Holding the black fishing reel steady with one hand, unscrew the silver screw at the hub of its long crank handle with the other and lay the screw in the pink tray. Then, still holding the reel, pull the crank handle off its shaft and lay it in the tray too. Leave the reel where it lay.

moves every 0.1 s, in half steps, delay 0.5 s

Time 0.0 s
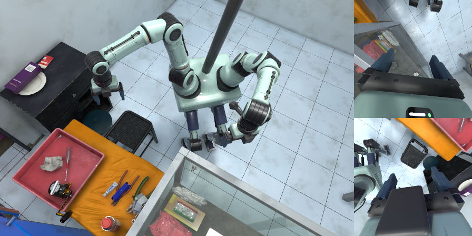C562 R437717386500600500403500475094e498655429 L567711338500600500597500525094e595674404

hold
R496502498498496504500 L505500503500500504500
R489504495497492510500 L510500507501498512500
R481508488496484516500 L518500513502496519500
R474510485494478521500 L524498519502494523500
R469512480491474527500 L530498521502494528500
R465514480491472531500 L532498525502492532500
R464514478490470533500 L536496527502492537500
R462514477489468535500 L539496528503490539500
R461514476489466535500 L539494528502490541500
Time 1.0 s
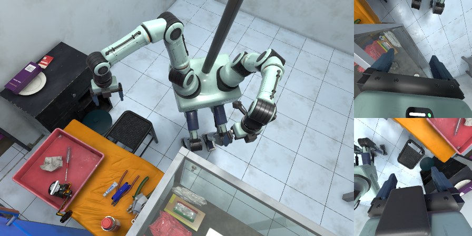C562 R435718385494600498405494470094e499655430 L569711339493600501596506526094e599673405

R461514474489466535500 L539494528502490541500
R463514475489468535500 L539494528502492541500
R463512475489468535500 L542494528503492539500
R463512475489468535500 L542494528503492539500
R463512475489468535500 L542494528503490539500
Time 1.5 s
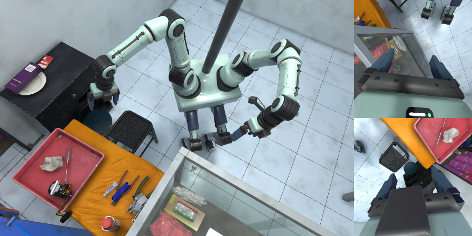C562 R428721381473596488417471452094e501654434 L576711344469595501590529532094e613668414

R463512475489468535500 L542492528502490541500
R466512474489468535500 L542492528502490541500
R466512474489466535500 L541490525503490539500
R466512474489466535500 L539490524503490539500
R466510474489468535500 L539488521503488539500
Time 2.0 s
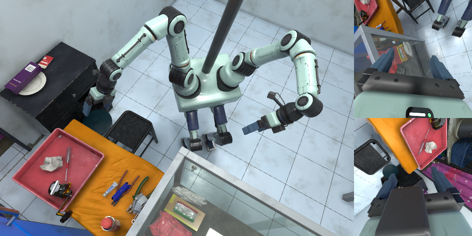C562 R420724375455585472441449438094e502654438 L585709350443582500576553538094e625665424

R469510473489468537500 L539488521503486539500
R469510473489468535500 L538486519503486539500
R469510473489468535500 L537486516501484538500
R468510475489468535500 L533482514502484537500
R470510474489468535500 L532482511502482537500
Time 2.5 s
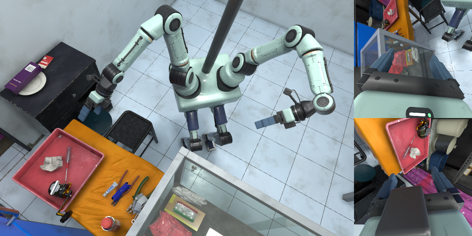C562 R413726370445570454472433432094e498655441 L593708356422562496554572544094e630664432

R472510475489468535500 L531482509503480535500
R472512475489466535500 L531482509503480535500
R471514472491466536500e422548526 L529480505503478535500
R471516472491468536500e419554525 L529478505503478535500
R473522469494468535500 L528478503503476535500
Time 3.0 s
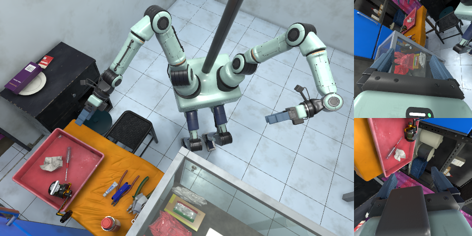C562 R406728364442551436506425435094e487658445 L601704359409538487527582549094e633664437

R473528464496470536500 L530478503503476535500
R474536458499470538500 L530480503504476533500
R474542454501472538500 L530478503504478533500
R474550449503472539500 L530480503504478533500
R474558445505474540500 L530480503503478535500
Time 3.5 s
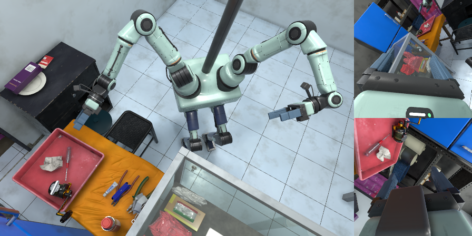C562 R400731359449531420540426446094e472667451 L607700361405515473498585553094e634663440

R474564440508476542500 L530480503503476535500
R474570436510478543500 L532480503503476535500
R473574433513480542500 L532480503504476533500
R474576431513480542500 L532480503504478533500
R474576431514480540500 L531480504502478532500
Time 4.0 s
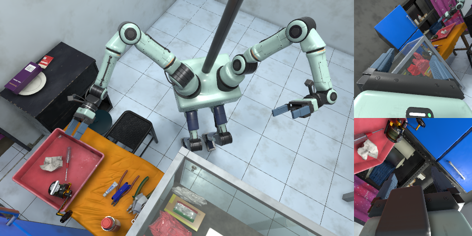C562 R394739349461518410569441458094e455681451 L613696362410493457469579552094e634662443

R475576434514482540500 L531482504503480530500
R476570439513484538500 L528484503502480528500
R480562446510486534500 L525486503501484525500
R485552454508488529500 L521490503501486521500
R487542462507490521500 L517492502501488516500
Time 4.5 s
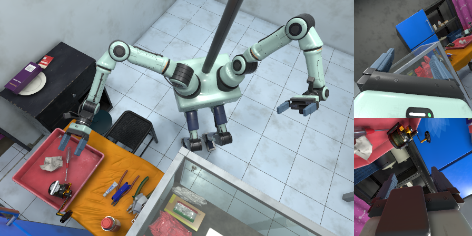C562 R389753336471514405589469468094e442700442 L620692362423473442442567546094e634662446

R492530476505492516500 L513494502501492512500
R495516487
hold
hold
hold
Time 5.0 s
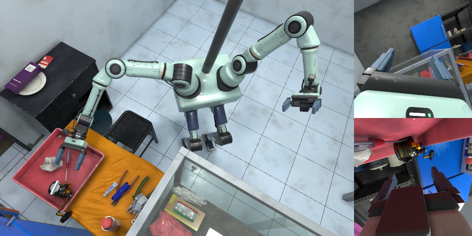C562 R384767324478515404597495477094e436716430 L625689363437461433425554539094e633661449

R497500496
R492504480
R484510461500502500500
R476516441
R470520429500504500500
R472520426
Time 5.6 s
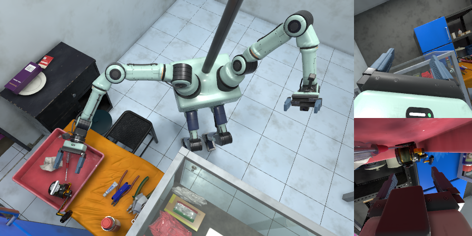C562 R384770321480516403598500480094e436720426 L626688363440459431422551537094e633661450

R477518429
R483514440
R488510452
hold
R498502486
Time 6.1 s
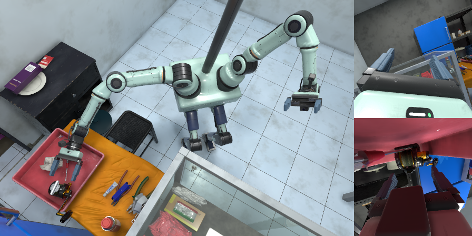C562 R379772312479516404598500478094e437726418 L626688363440459431422551537094e633661450

hold
hold
hold
R498500499500500500460
R498500499500500500460
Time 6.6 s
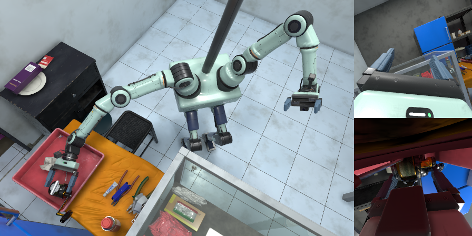C562 R377775301478516404598500478094e441737404 L626688363440459431422551537094e633661450

R500500500500500500460
R500500500500500500490
R500500500500500500490
R500500500500500500490
hold
hold
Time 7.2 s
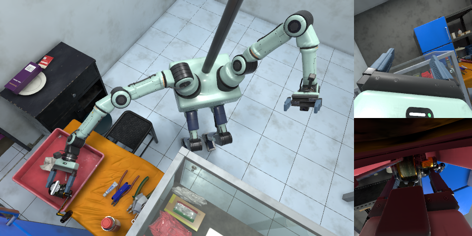C562 R376775301478516404597500478079e442738403 L626688363440459431422551537094e633661450

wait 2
R502478505
R502452510
R505420516498500499500e485428539
R513400518497500496500e489412546
R536394522499502488500e491392563
R561394526500502478500e499378569 L500500500
R588402526498502468500e511374572
R606414525499502462500
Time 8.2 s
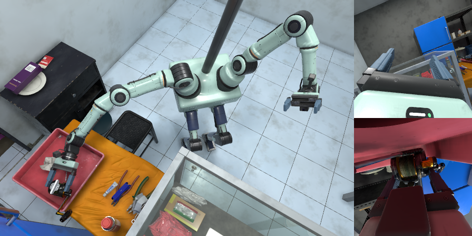C562 R376771302478516404597500477079e441735405 L626688363440459431422551537094e633661450

R615422524499504457500
R617426525500504455500
R620426524500504455500
R619426525500504455500
R618426523500504455500
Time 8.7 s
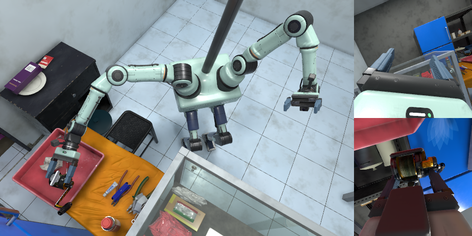C562 R387751307478519404596488476079e440712417 L626688363440459431422551537094e633661450

R615426524500506455500
R616426522500506455500
R616424522500506455500
R618424523498504454500
R615422524498504454500
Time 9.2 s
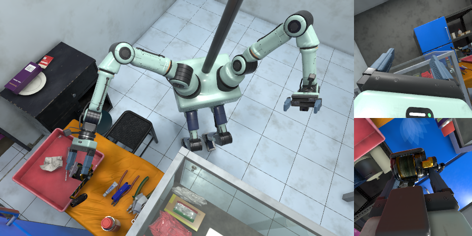C562 R411735312482526405587459472079e449689428 L626688363440459431422551537094e633661450

R615418525498504454500
R615416525498506454500
R615414525496506454500
R615414525496506454500
R615414525496506454500
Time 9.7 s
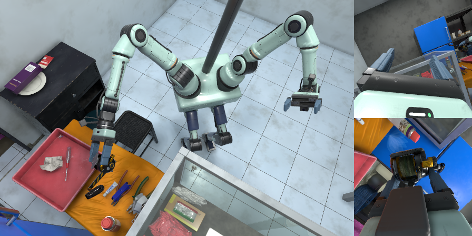C562 R436721317488533406569435468079e463672436 L626688363440459431422551537094e633661450

R615414525498506454500
R617416525498506454500
R617416525498506454500
R619420525497506456500
R622424524499506457500
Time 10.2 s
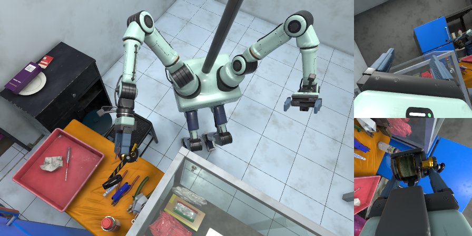C562 R460706322495537407543417465079e469668449 L626688363440459431422551537094e633661450

R626432524502506459500
R629442524506506461500
R631452524507506463500
R635462524508506466500
R637472525511504470500e560480501
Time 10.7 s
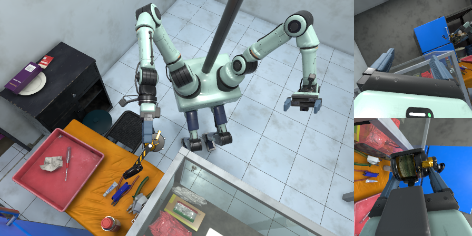C562 R485691328503538408514408462079e477665456 L626688363440459431422551537094e633661450

R638480524512504470500e559480493
R639490522516504472500
R641496523517504475500
R641498523517504475500
R641498523517504475500
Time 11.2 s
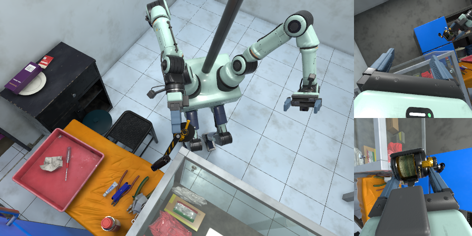C562 R512681333509542410487411457079e488661458 L626688363440459431422551537094e633661450

R641500523517504475500
R641500523517504475500
R640500524519504476500
R640500524518504478500
R640500524518504478500
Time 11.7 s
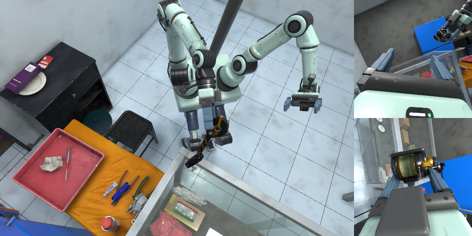C562 R541680337514551415470421447079e499657455 L626688363440459431422551537094e633661450

R641500523517504475500e568496462
R638498524517502475500
R632498523516502477500
R619498521514502480500
R603498517511502483500
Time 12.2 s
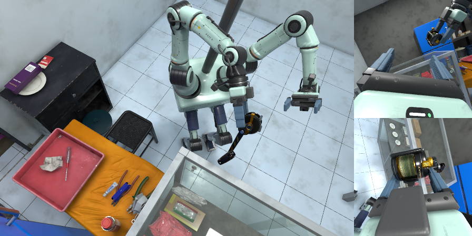C562 R570681342521560423455436438079e510654447 L626688363440459431422551537094e633661450

R584498515509502487500
R566498510506502487500
R543498508
hold
hold
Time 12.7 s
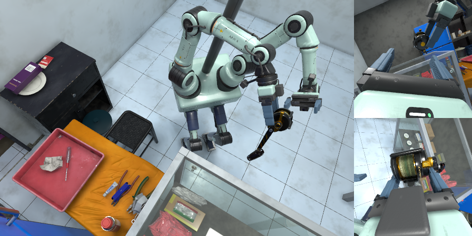C562 R597681347528566430444452432079e525654439 L626688363440459431422551537094e633661450

hold
hold
L488492488
L475484474503502499500
L460474460
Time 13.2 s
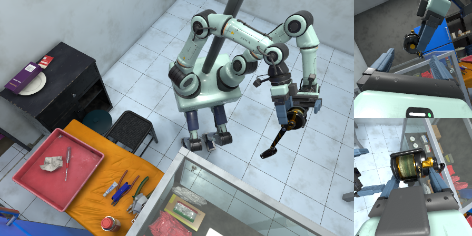C562 R608681349532567433440459431079e534655437 L626688363440459431422551537094e633661450

L451470449504502500500
L447466445
L446466442503502499500
L450468448
L458472455
L465478463
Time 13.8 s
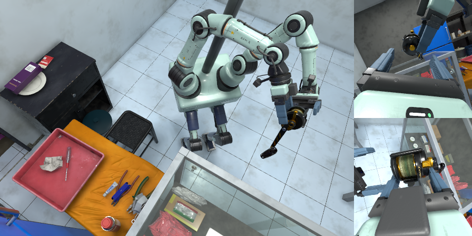C562 R608681349532567433440459431079e534655437 L623686360440459431423551538094e632660450

L472482471
L483490480
hold
hold
hold
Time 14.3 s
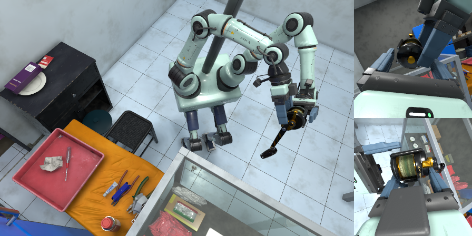C562 R608681348532567433440459431079e534655437 L613679348439461431423551540094e632660448

L500500500500500500460
L500500500500500500460
L499500502500500500460
L500498500500500500460
L500498500500502500460
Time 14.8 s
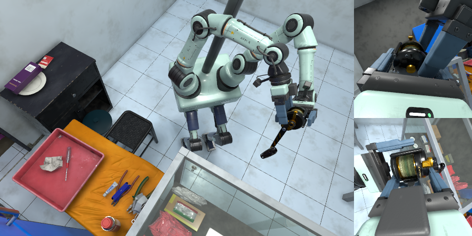C562 R608681349532567433440459431079e534655437 L609677344439461431423551539094e632661447

L500498500502502501460
hold
hold
hold
hold
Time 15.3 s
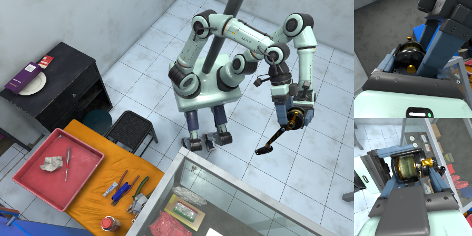C562 R608681348531567433439460432080e535655437 L609677344440460431423551538076e632661447

hold
hold
hold
L500500500502504501500
hold
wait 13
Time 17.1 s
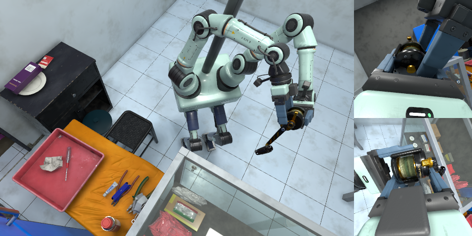C562 R608681348531567433439459432080e535655437 L609677344440460431423551538076e632661447

hold
hold
hold
hold
hold
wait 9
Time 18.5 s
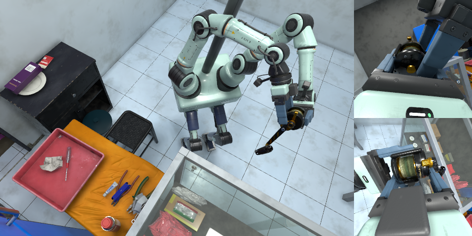C562 R608681348531567433439459432080e535655437 L609677344440460431423551538076e632661447

hold
hold
hold
hold
hold
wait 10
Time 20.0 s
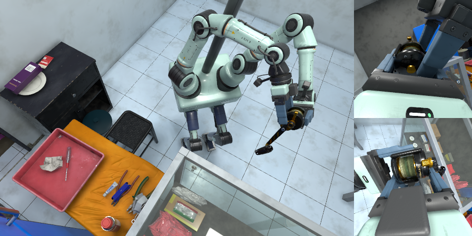C562 R608681348531567433439459432080e535655437 L609677344440460431423551538076e632661447

hold
hold
hold
hold
hold
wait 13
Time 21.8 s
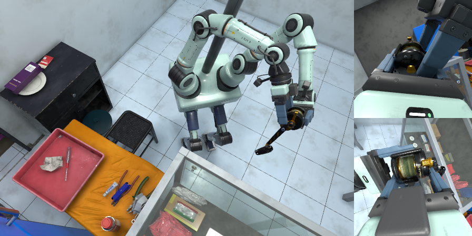C562 R608681348531567433439459432080e535655437 L609677344440460431423551538076e632661447

hold
hold
hold
hold
hold
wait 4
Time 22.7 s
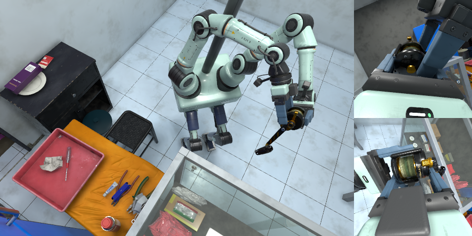C562 R608681348531567433439459432080e535655437 L609677344440460431423551538076e632661447

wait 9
R500500500498496499510
R500500500498496499507
L500498500
hold
hold
hold
hold
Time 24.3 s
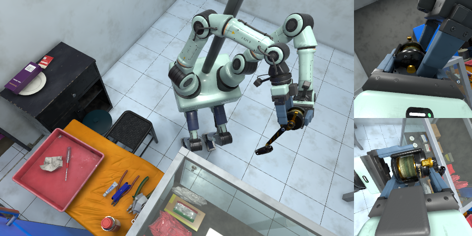C562 R608681348531567433439460432085e535655437 L609677344440460431423551538076e632661447

hold
hold
hold
hold
hold
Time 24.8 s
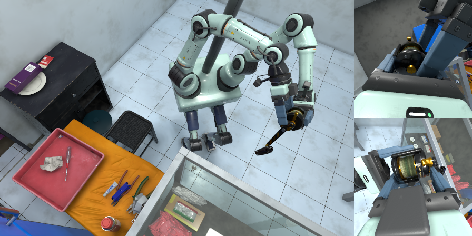C562 R608681348532566433439460431087e534655437 L609677344440461431423550539076e632661447

hold
hold
hold
hold
hold
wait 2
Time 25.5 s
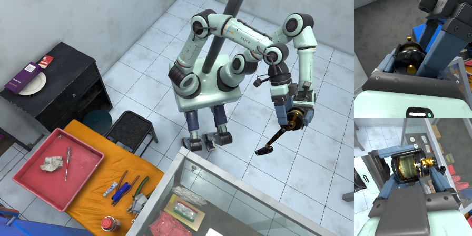C562 R608681348532566433439460431087e534655437 L609677344440460431423550539076e632661447

hold
hold
hold
hold
hold
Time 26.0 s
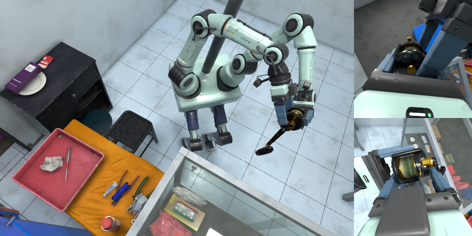C562 R608681348532566433439460431087e534655437 L609677344440460431423550539076e632661447

hold
hold
hold
hold
hold
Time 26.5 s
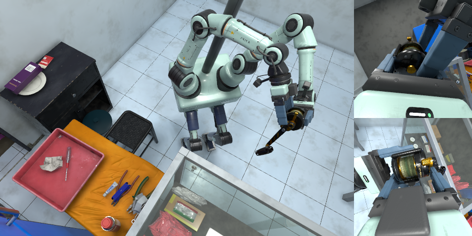C562 R608681348532566433439460431087e534655437 L609677344440460431423550539076e632661447

hold
hold
hold
hold
hold
hold
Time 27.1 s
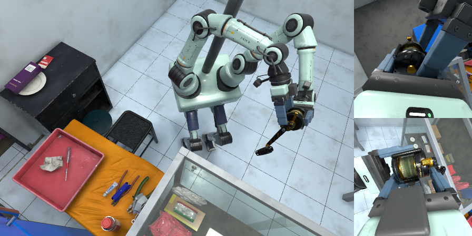C562 R608681348532566433439460431087e534655437 L609677344440460431423550539076e632661447

hold
hold
hold
hold
hold
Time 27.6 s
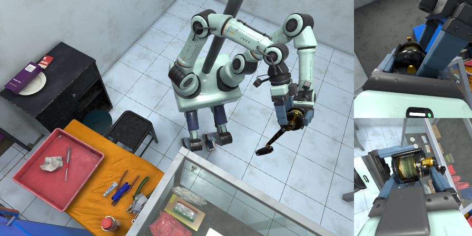C562 R608681348532566433439460431087e534655437 L609677344440460431423550539076e632661447

hold
hold
hold
hold
hold
hold
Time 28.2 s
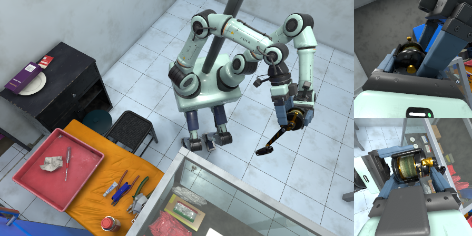C562 R608681348532566433439460431087e534655437 L609677344440460431423550539076e632661447

hold
hold
hold
hold
hold
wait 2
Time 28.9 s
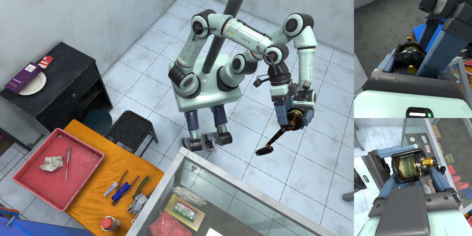C562 R608681348532566433439460431087e534655437 L609677344440460431423550539076e632661447

hold
hold
hold
hold
hold
hold
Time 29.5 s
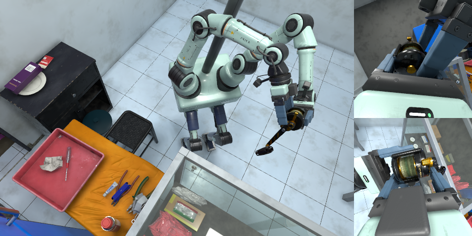C562 R608681348532566433439460431087e534655437 L609677344440460431423550539076e632661447

hold
hold
hold
hold
hold
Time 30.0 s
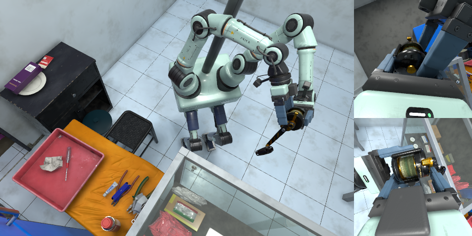C562 R608681348532567433439460431087e534655437 L609677344440460431423550539076e632661447

hold
hold
hold
hold
hold
hold
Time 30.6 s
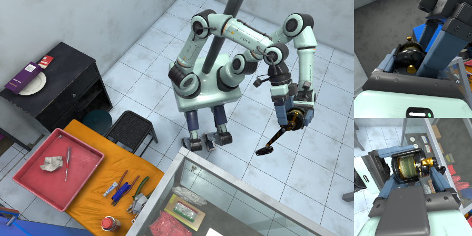C562 R608681348532567433439460431087e534655437 L609677344440460431423550539076e632661447

hold
hold
hold
hold
hold
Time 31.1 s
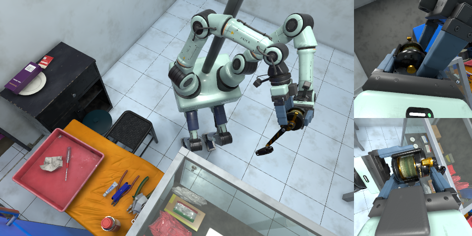C562 R608681348532567433439460431087e534655437 L609677344440460431423550539076e632661447

hold
hold
hold
hold
hold
hold
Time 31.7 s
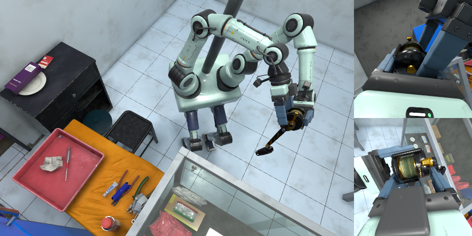C562 R608681348532567433439460431087e534655437 L609677344440460431423550539076e632661447

hold
hold
hold
hold
hold
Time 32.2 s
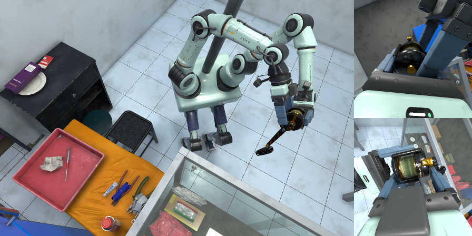C562 R608681348532567433439460431087e534655437 L609677344440460431423550539076e632661447

hold
hold
hold
hold
hold
hold
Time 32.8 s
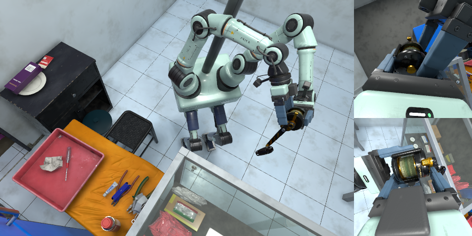C562 R608681348532567433439460431087e534655437 L609677344440460431423550539076e632661447

hold
hold
hold
hold
hold
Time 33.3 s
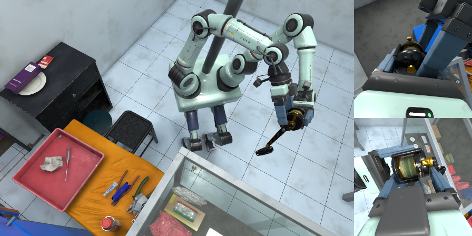C562 R608681348532567433439460431087e534655437 L609677344440460431423550539076e632661447

hold
hold
hold
hold
hold
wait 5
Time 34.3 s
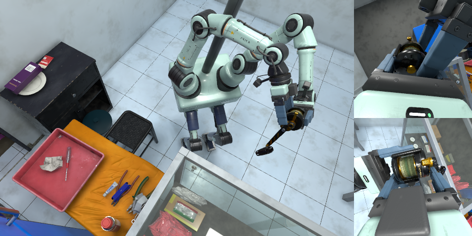C562 R608681348532567433439460431087e534655437 L609677344440460431423550539076e632661447

hold
Re488498488
Re481496480
R496492509
R488476525
R480456541e465494507
R473434558e459494511
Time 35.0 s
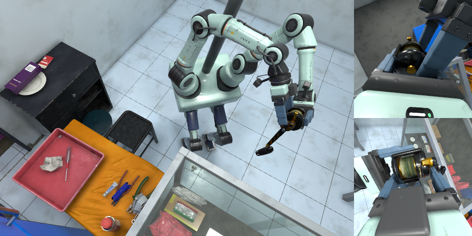C562 R608681348532567433439460431087e534655437 L609677344440460431423550539076e632661447

R472416557e467494508
R476396553
R464396542502504501500
R438416534505514503500
R408460519508526502500e462496504
